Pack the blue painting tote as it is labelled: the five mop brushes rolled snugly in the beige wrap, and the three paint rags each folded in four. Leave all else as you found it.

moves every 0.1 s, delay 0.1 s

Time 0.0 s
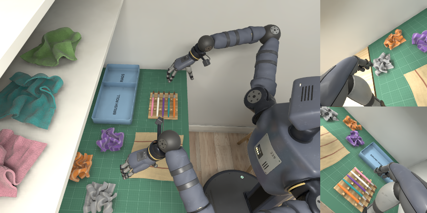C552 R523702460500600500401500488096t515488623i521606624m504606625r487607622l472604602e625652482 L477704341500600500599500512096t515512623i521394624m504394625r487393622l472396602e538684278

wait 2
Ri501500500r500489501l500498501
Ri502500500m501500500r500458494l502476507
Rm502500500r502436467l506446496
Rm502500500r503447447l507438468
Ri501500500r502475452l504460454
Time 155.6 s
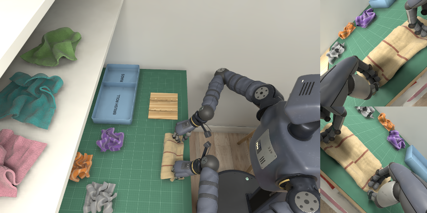C552 R525760404497600499401497484006t515537623i523557624m506559624r490541559l479541554e584719482 L521760359498600501597502474000t515459623i524447625m506447624r490459560l479459554e536711271

R501497500t500499500r500500501l500500501 L501496500t500507502i500494501m500493501l500501504
R501496500t500495502i500504501m500503501r500498503l500500502 L501495499t500507501i500494501r500500502l500501504
R502495500t500492502i501505501m500505501r500497504l501498504 L501495499t500506501i500495501m500495501r500500502
R502495500t500492502i501506501m500506501r500498504 L501496499t500504500i500496500m500496500r500500502
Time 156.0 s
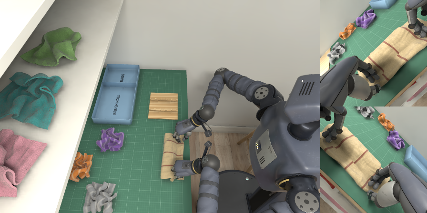C552 R525758404498600500401497484010t515535623i523560625m506560625r490540561l478541555e584718482 L522758359498600501597503474010t515466624i524441625m506441625r490459562l479461558e535710271

R501496500t500493500i500505500m500505500r500500502l500499503 L502496500t500504500i500496500m500496500r500500502l500500501
R501496500r500501501l500500502 L502496500m500497500r500500502
Rr500501501
Rt500499500 Lt500501500r500500502
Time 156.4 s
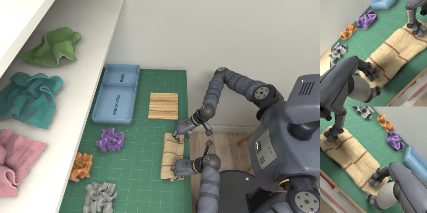C552 R526757404497600499401497484023t515528624i523566625m506566625r490539564l479539559e584718483 L522756358498600501597502474018t515470624i524436626m506436625r490459565l479461559e535710271

Rr500501501
hold
Rr500500501
R501496500e499493501 L500496500e499494501
R501488500e499485501 L500488500e499486501
R500480500e500480500 L500480500e499480501
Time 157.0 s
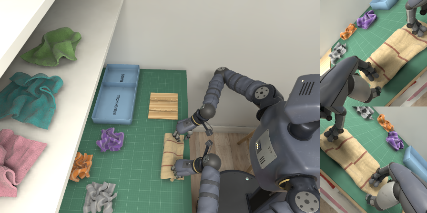C552 R526756404498600499401498484024t515527624i523566625m506566625r490540566l479539559e584717483 L522756358498600501597502474019t515470624i524436626m506436625r490459566l479461560e535709271

R500475500e500478500 L501475500e499477501
R500474500e499478500 L501474500e499477501
R500477500e499479500 L500477500e500479500
R500479500e500479500 L499479499e500480500
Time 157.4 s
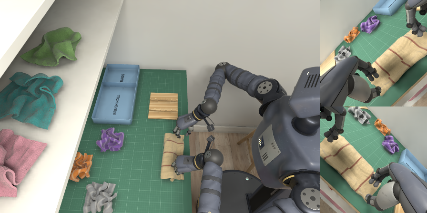C552 R526746404497600499401497484024t515527624i523566625m506566625r490540566l479539559e584707483 L522746359498600501597503474019t515470624i524436626m506436625r490459566l479461560e535699271

R500481500e500480500 L500481499e500480500
R500482500e501481500 L500482500e500481501
R500483500e501481500 L500483500e500482501
R500488500e502484500 L500488500e501485500
